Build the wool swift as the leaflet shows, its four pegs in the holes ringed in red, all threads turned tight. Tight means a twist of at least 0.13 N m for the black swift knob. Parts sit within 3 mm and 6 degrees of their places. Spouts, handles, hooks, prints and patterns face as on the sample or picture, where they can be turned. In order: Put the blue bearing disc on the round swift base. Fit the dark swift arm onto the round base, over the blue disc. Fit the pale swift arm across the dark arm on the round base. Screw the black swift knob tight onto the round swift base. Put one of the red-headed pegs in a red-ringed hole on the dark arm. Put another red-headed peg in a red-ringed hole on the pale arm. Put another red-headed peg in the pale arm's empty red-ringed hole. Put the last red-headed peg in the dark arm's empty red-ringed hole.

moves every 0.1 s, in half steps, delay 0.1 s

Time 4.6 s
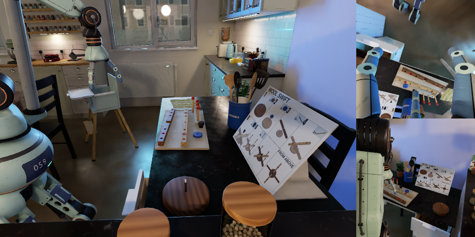C524 R414549469500600499512501599142t500418647i571541647m429541647e350451423

hold
B502502500
B509506500
B517512500
B526518500
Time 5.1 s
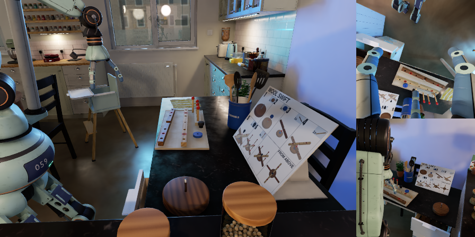C524 R417549471500600500512500599142t500418647i571541647m429541647e353451425

B534523500
B540528500
B545532499
B548534499
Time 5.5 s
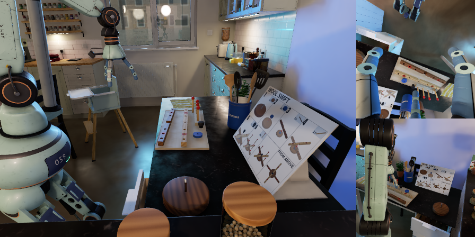C524 R436549480500600500512500599142t500418647i571541647m429541647e371451434

B550535500
B551536500
B550535500
B548533500
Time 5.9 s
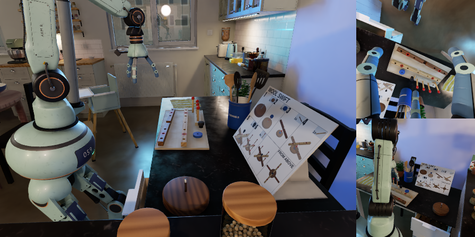C524 R460549493500600499513501599142t500418647i571541647m429541647e395451447

B542530500
B538527499
B531522499
B524516500
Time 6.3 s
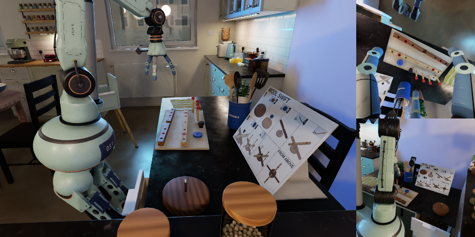C524 R478549502500600499513501599142t500418647i571541647m429541647e413451456

B516511500
hold
hold
hold
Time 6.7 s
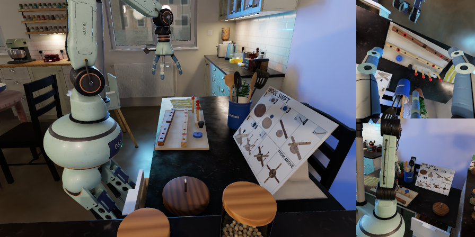C524 R483549504500600499513501599142t500418647i571541647m429541647e418451458

hold
hold
hold
hold
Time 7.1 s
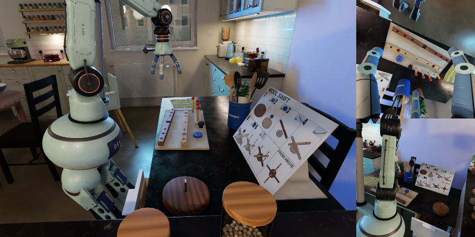C524 R482549504500600499513501599142t500418647i571541647m429541647e417451458

hold
R509510495500502500500t500509500i492495500m508495500
R520522491500504500500t500512500i490494500m510494500
R533538485500506500500t500511500i491495500m509495500
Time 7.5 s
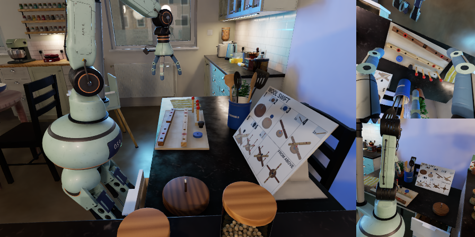C524 R484551503500600499514501599131t500426647i564536647m436536647e419451459

R544552481500508500500t500508499i491495499m509495499
R553566477500512500500t500506500i491495500m509495500
R561574474500514498500t500505500i491495500m509495500
R564574472500514498500t500506500i490494500m510494500
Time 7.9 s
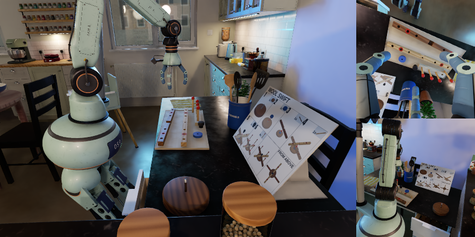C524 R495565498499600500522500598108t500436647i553530647m447530647e431454465

R564576470500514498500t500507500i490494500m510494500
R564578470500514498500t500508500i490494500m510494500
R566576471500512498500t500508500i490494500m510494500
R564578472498512498500t500508500i490494500m510494500
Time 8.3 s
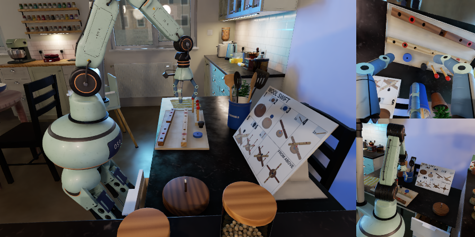C524 R509581492499600500531500595083t500445647i541523647m459523647e448461468

R559578474498512498500t500508500i496498500m504498500
R550576478500512498500t500509500i495498500m505498500
R540570482500510498500t500512500
R527564486500508498500t500504499i493496498m507496498
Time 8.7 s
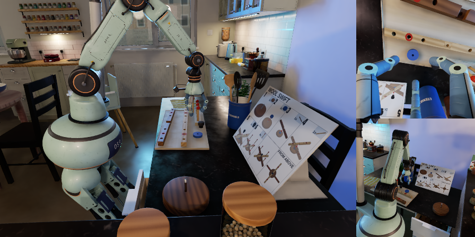C524 R520598487499600500539500592066t500457647i534520647m466520647e462472470

R517558493t500514497i480488493m520488493
R511554496t500504499i495497499m505497499
R507550497t500501501i506503502m494503502
R504538499
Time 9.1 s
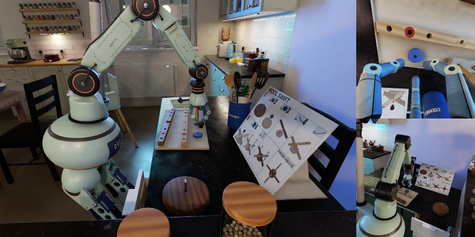C524 R522610486500600500541500591048t500464646i526515645m474515645e470479471

R502524500t500498501
R500512500
hold
hold
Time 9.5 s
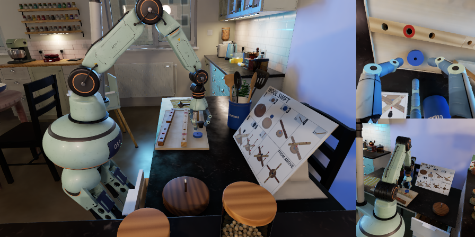C524 R523613486500600500541500591059t500462647i532519647m467519647e472481471

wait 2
R498512500
R498524500
R498534500
R500538500
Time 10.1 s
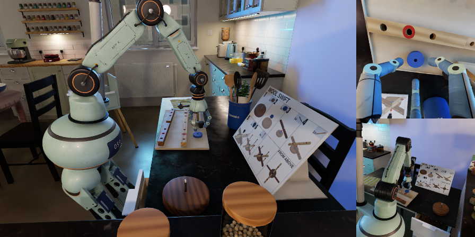C524 R522616486500600500541500591059t500462647i532519647m467519647e474483472

R498540500
R498538500
R500532500
R500522500t500506500i496498500m504498500
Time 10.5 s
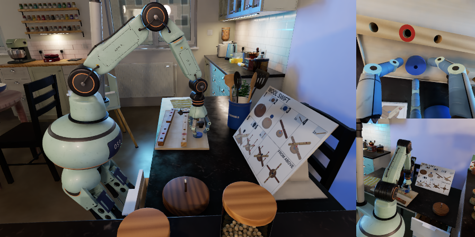C524 R522625486500600500541500591059t500462647i532519647m467519647e478489473

R500512500t500510500
Rt500505500m504498500
Rt500505500i496497500m504497500
Rt500505500i496497500m504497500
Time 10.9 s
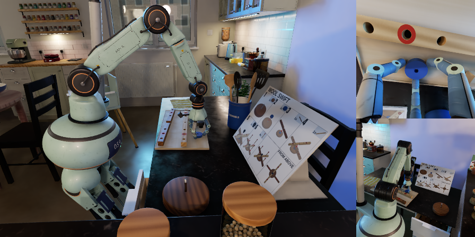C524 R522626486500600500541500591051t500467647i530517647m471517647e478489473

Rm504498500
Rt500502500i499500500m501500500
Rt500507497i492496497m508496497
Rt500513495i484491493m516491493
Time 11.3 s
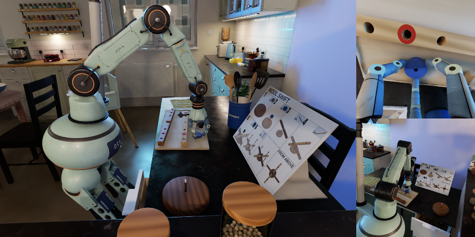C524 R522626486500600500541500591044t500470646i527515646m474514646e478489473

R502502502t500517494i479488491m521488491
R500488502m520489491
R500470500
R499442494m519490492
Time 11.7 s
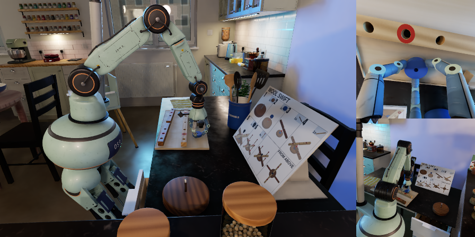C524 R522624486500600500541500591042t500472646i526515646m475514646e477487472

R497424483500502500500t500514494
R491422456500506500500
R488430427500510500500
R488446407500514500500
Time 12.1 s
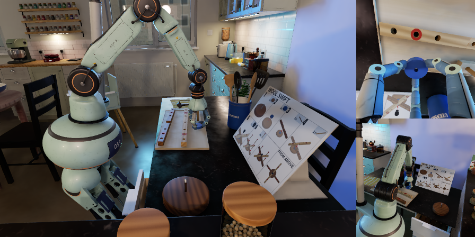C524 R521608477501600500544499590042t500472646i526515646m476514646e468476466

R485464398500518502500
R486478392500518502500
R484486390498518502500
R484488390498516500500
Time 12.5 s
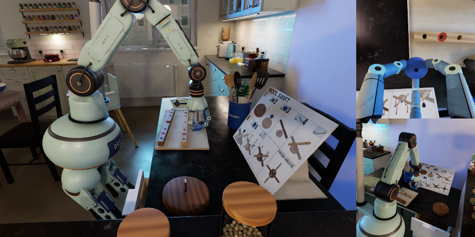C524 R518602454500600501556499583042t500472646i526515646m476514646e463471455

R482488389498516500500
R484488392498518500500
R484488390500518502500
R484488390500518502500
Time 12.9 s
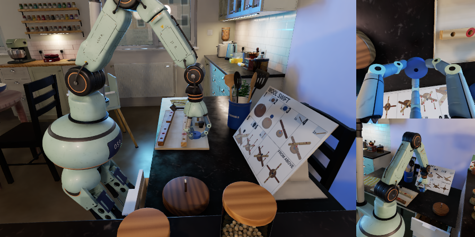C524 R514599431500600501566499575042t500472646i526515646m476514646e460470445

R484488390498518500500
R484486390498518500500
R482486389498516500500
R484488390498516500500
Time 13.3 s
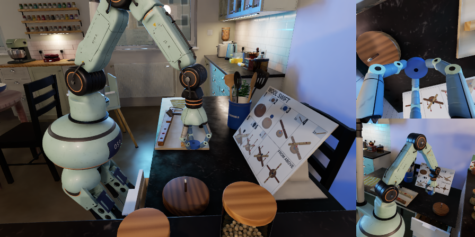C524 R510596407501600501575499566042t500472646i526515646m476514646e457471436

R484490390498518500500
R486496394500516502500
R486500404500514502500
R489512423498512500500t500514495i479490491m519491492
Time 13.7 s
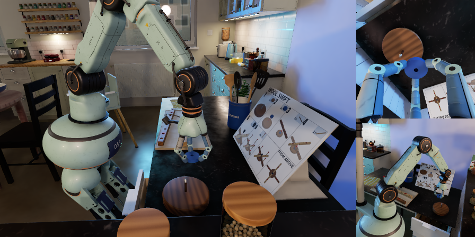C524 R507595384500600501582499557042t500472646i526515646m476514646e457474425

R491520446498508500500
R495524471498504500500
R499522492498502500500
R502514498
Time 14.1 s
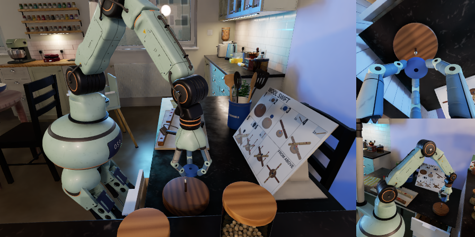C524 R506600377500600500585500553042t500472646i526515646m476514646e458478420

hold
hold
hold
R500500502
hold
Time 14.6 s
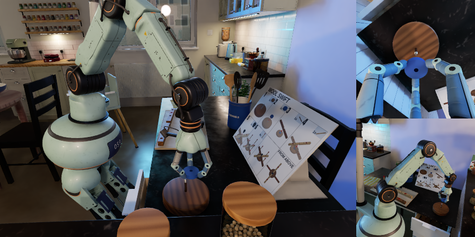C524 R506601377500600500585500553042t500472646i526515646m476514646e459479420

hold
hold
R493508503
R487514506
R485518508
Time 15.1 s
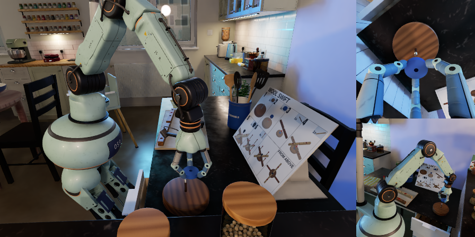C524 R505602377500600500585500553042t500472646i526515646m476514646e459479420

R485520508502500500500
R486520508
R489516504
R495512503500500498500
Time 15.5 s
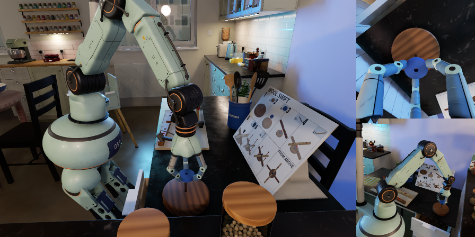C524 R502606379500600501585499553042t500472646i526515646m476514646e459479419

R498512502
R500514500
R500518500
R500526500
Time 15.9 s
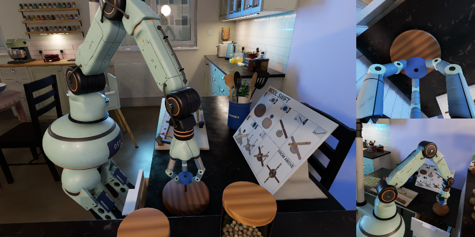C524 R502609379501600501585499553042t500472646i526515646m476514646e460481418

R500536500m520491491
R500540500
R500540500
R500532500
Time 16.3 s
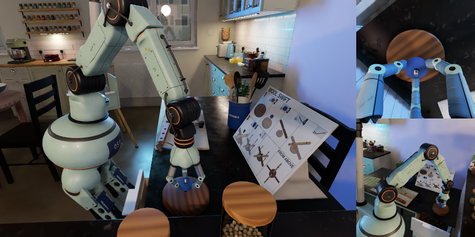C524 R502617379501600501585499553042t500472646i526515646m476514646e463486416

R500522500
R500510500
hold
hold
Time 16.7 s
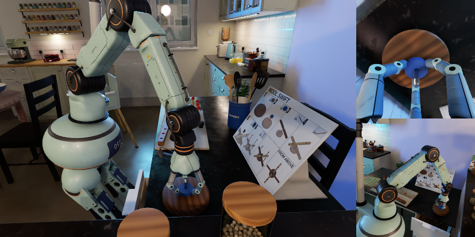C524 R502620379501600501585499553042t500472646i526515646m476514646e464487415

Rt500507498i489494496m510495496
R500502500t500499500i499500500m501500500
Rt500498500i502501500m498501500
Rt500496500i503502500m497502500
Rt500493500i505503500m494503500
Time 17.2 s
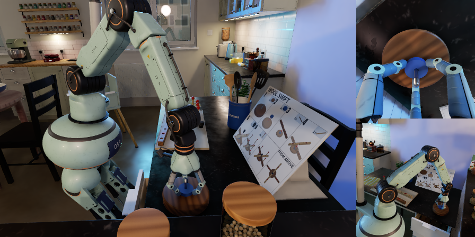C524 R502620379501600501585499553046t500470645i528516646m473516646e464487415

Rt500491501i506504500m493504500
Rt500491502i507504501m493504501
R500500500t500492502
R498488500i504502501m499500500
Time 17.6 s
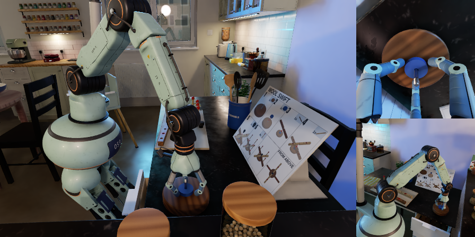C524 R502620379501600501585499553061t500464646i535520646m466520647e464487415

R498472500t500494501i500500501m501499500
R500448500t500501500i498499500
R499430504t500503500i497498500
R496428522
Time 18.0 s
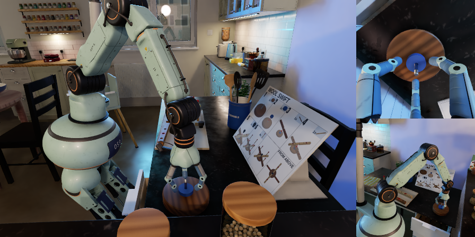C524 R502608380501600501585498553061t500461647i534520647m467519647e460481418

R493440543500504502500t500506500i495497500m504498500
R490456571500510502500t500503499i497498499m503498499
R488474593502514500500t500509497i490494497m510494497
R486490605502516500500t500504499i496498499m503498499
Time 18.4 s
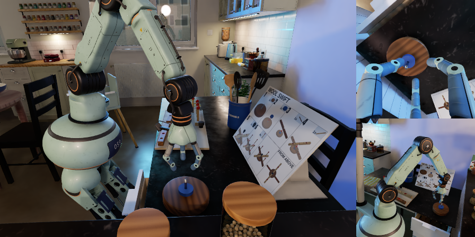C524 R500600393501600500588499548050t500466646i529516646m472516645e455471429

R484500607500516500500t500508498i491495497m509495498
R484504605500516500500t500498502i503502502m497502502
R486504607502516500500i504502502
R486504607502516500500i505503502
